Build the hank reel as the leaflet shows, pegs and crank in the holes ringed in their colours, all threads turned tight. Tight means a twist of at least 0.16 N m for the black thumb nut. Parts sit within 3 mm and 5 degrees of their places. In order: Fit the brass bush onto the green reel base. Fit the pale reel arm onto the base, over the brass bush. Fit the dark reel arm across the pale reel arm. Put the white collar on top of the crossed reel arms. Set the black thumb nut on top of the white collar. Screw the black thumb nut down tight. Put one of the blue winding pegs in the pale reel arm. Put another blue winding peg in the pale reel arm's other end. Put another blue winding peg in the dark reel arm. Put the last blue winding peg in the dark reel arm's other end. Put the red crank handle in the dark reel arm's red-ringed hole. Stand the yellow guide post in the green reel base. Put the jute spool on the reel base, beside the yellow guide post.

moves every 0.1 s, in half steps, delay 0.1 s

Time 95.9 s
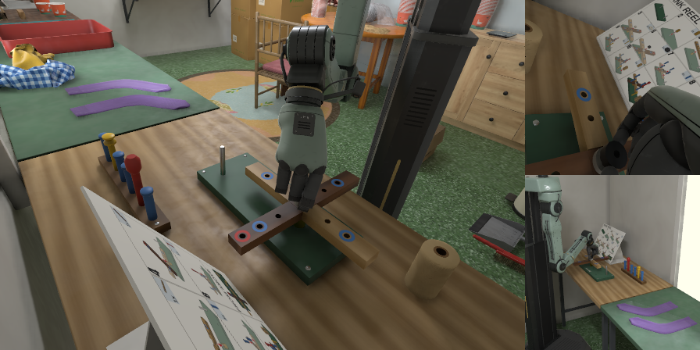C535 R524589356497600502490502401016t522532629i523581631m508553584r486550575e558568456

Rt492500500i509500500
Rt486502500i513497500
Rt485504500i513494500
Rt491505500i507494500
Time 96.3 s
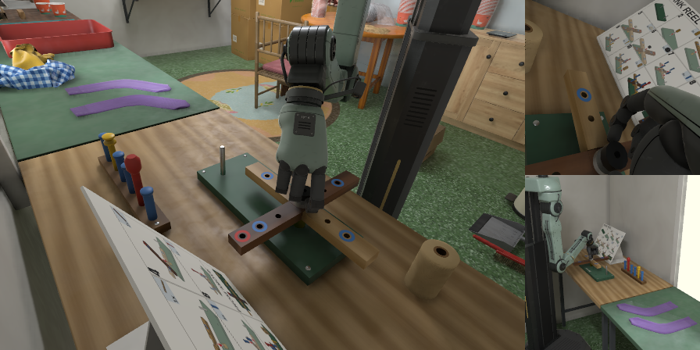C535 R524589356497600502490502401014t509533629i537579631m508553584r486550575e558568455

Rt499508500i500492499
Rt505510498i495490497
Rt507511498i494490497
Rt508506498i495492497
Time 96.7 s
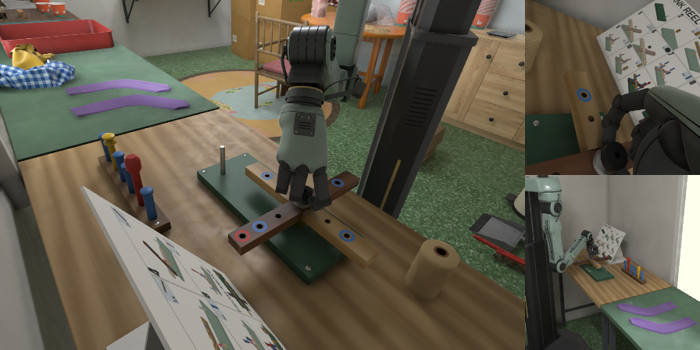C535 R524589356497600502490502401005t507539629i538573630m508553584r486550575e558568455

Ri495493497
Rt509505497i494494496
Rt509505497i493494496
Rt510506497i493494496
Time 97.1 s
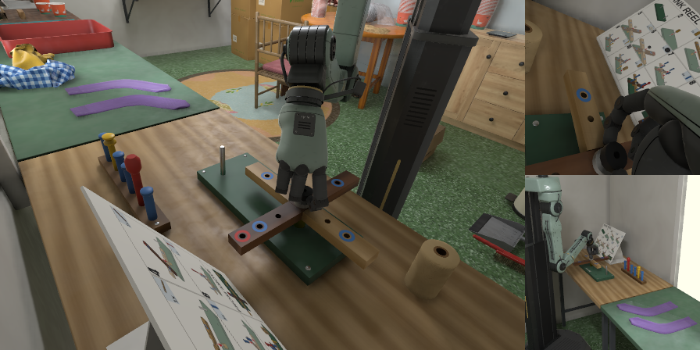C535 R524589356497600502490502401009t512537629i534575631m508553584r486550575e558568455

Rt510506497i493493496
Rt510506497i494492496
Rt509507496i495491496
hold
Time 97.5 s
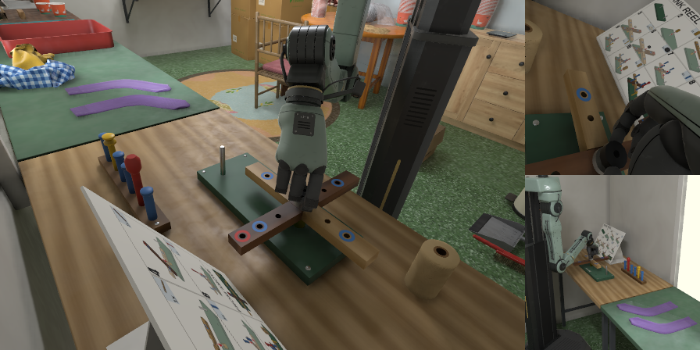C535 R524589356497600502490501401012t520535630i526579631m508553584r486550575e558568455

Rt502498499i498501499
Rt501497499i500504499
Rt499497499i502504499
Rt494499500i506501500
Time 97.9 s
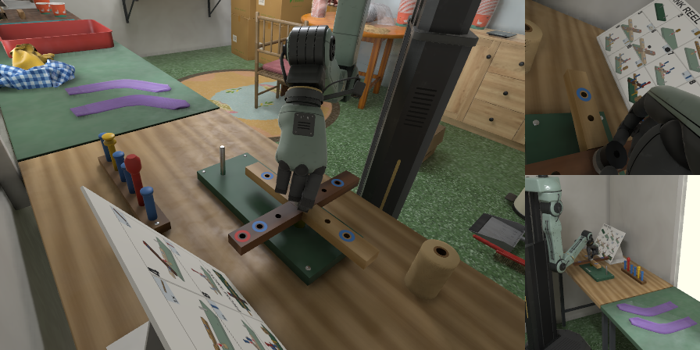C535 R524589356497600502490502401016t523532629i523581631m508553584r486550575e558568455

R500500500t487501500i511498500
Rt485503500i514494500
Rt488505500i510494500
Rt496507500i503493499
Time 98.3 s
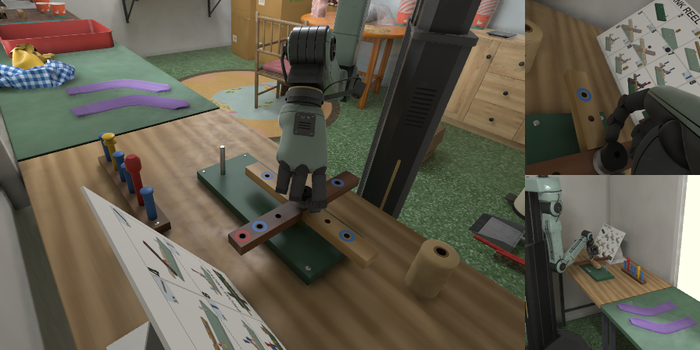C535 R524589356497600502490502401014t508533628i537578631m508553584r486550575e558568455

Rt504509499i497491498
Rt507511498i494490497
Rt508507498
hold
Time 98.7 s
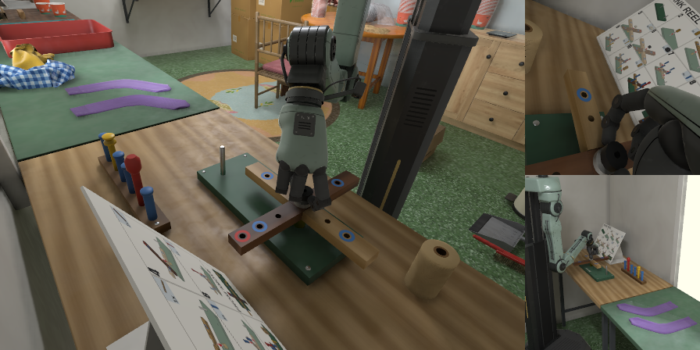C535 R524589356497600502489502401005t508539629i537573631m508553584r486550575e558568455

Rt508505498i494493497
Rt509505497i493494496
Rt510505497i492494496
Rt511506497i493494496
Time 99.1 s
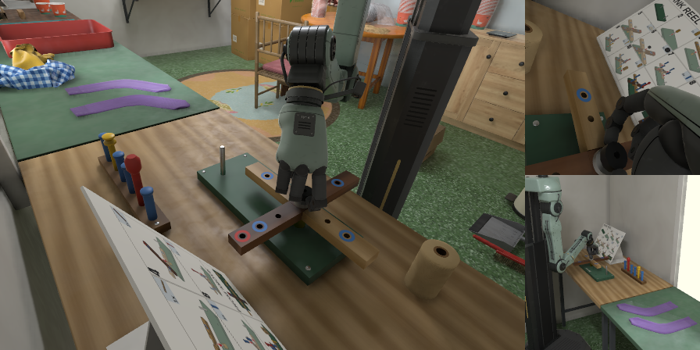C535 R524589356497600502490502401009t511537629i533575631m508553584r486550575e558568455

Rt511506496i494492496
Rt510507496i495491496
Rt508507496
Rt503498499i498499499
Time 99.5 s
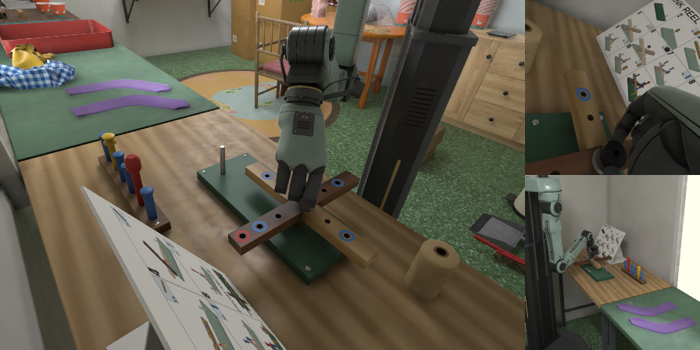C535 R524589356497600502490501401013t521535629i525579631m508553584r486550575e558568456

Rt501497499i499503499
Rt500497499i500504499
Rt497498500i504502500
Rt491500500i510499500
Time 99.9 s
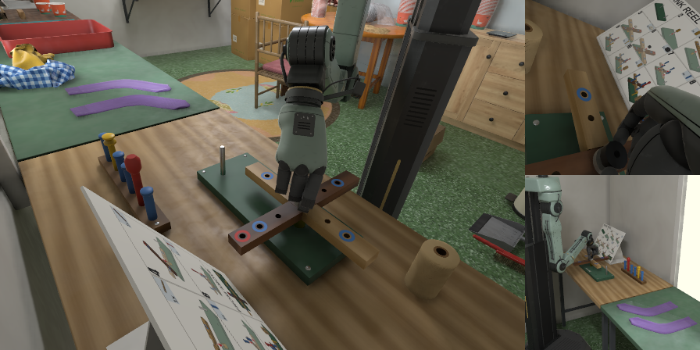C535 R524589356497600502490502401018t522531628i523582630m508553584r486550575e558568456

Rt486503500i514495500
Rt486505500i513494500
Rt492506500i506493500
Rt501508499i499492498
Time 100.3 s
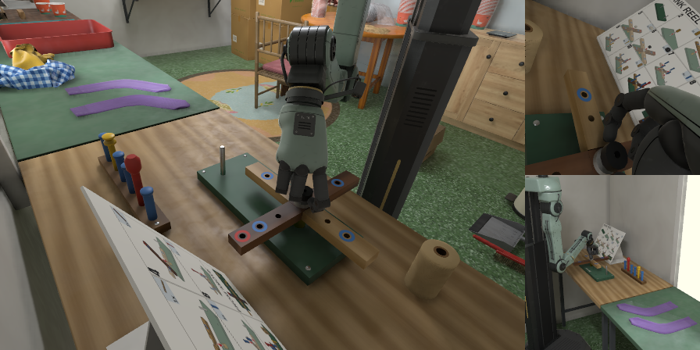C535 R524589356497600502490502401012t507534629i539577631m508553584r486550575e558568456

Rt506510498i494490497
Rt508508499i494492497
Rt507506499
Rt508505498i495493497
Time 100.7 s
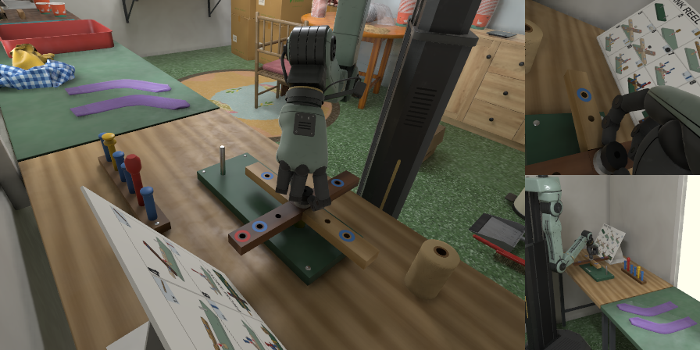C535 R524589356497600502490502401005t508539629i537573631m508553584r486550575e558568456

Rt508505497i494494496
Rt509505497i493494496
Rt510506497i492494496
Rt510506497i493493496
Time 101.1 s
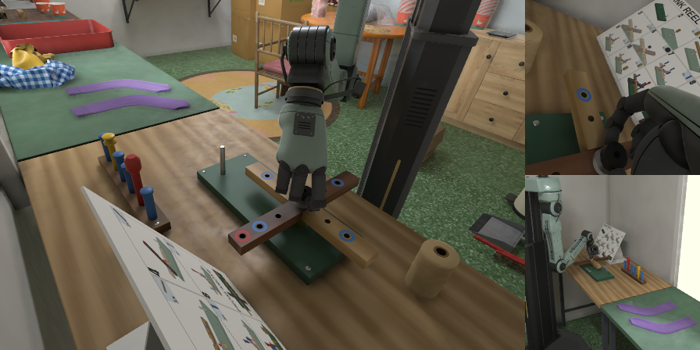C535 R524589356497600502490502401009t513537629i533576631m508553584r486550575e558568455

Rt510506497i494492496
Rt508507496i496491496
Rt504498499i497499499
Rt502498499i499501499
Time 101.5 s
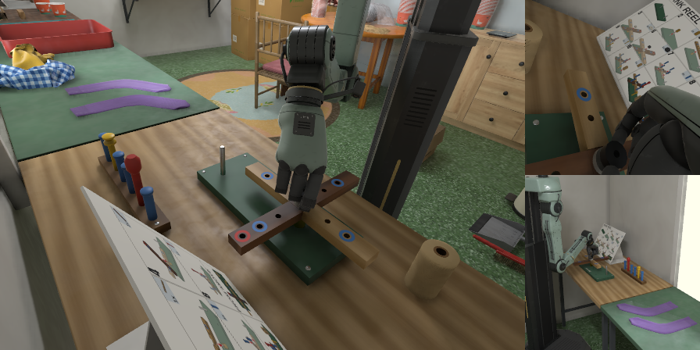C535 R524589356497600502490502401013t522534629i524579631m508553584r486550575e558568456

Rt501497499i500504499
Rt499498500i502503500
Rt493499500i507501500
R500500500t486501500i512497500
